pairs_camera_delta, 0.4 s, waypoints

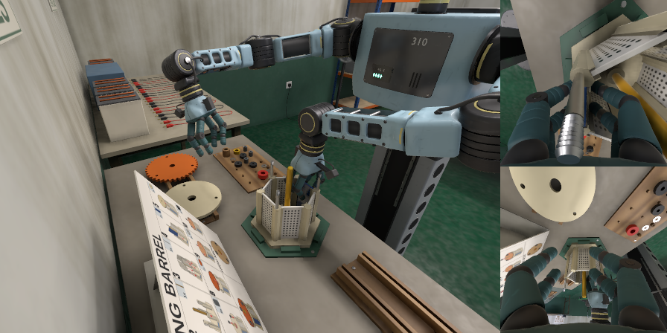R -101 -64 716, 37 88 31, 50 -47 73, 44, tips 19 -45 131, 19 16 132, -19 16 131, -19 -44 131. L 148 67 713, -3 80 60, -85 29 -43, 14, tips 19 15 131, 19 -15 131, -19 -16 131, -19 16 131. Base. Camera 538, -1 -84 -54

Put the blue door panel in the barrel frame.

R: position x=+4 y=+8 z=-4 rotation rx=+5.0 ry=+13.5 rz=+9.3 grip=-1 thumb thumb_x=+0 thumb_y=+0 thumb_z=+0 index index_x=+0 index_y=+0 index_z=+0 middle middle_x=+0 middle_y=+0 middle_z=+0 ring ring_x=+0 ring_y=+0 ring_z=+0 | L: position x=+0 y=-32 z=-20 rotation rx=+0.0 ry=+0.1 rz=+0.0 grip=+29 thumb thumb_x=+0 thumb_y=+15 thumb_z=+1 index index_x=+0 index_y=-14 index_z=+0 middle middle_x=+0 middle_y=-16 middle_z=+0 ring ring_x=+0 ring_y=+19 ring_z=-1 | base forward=+0 left=+0 turn_left=+0.0
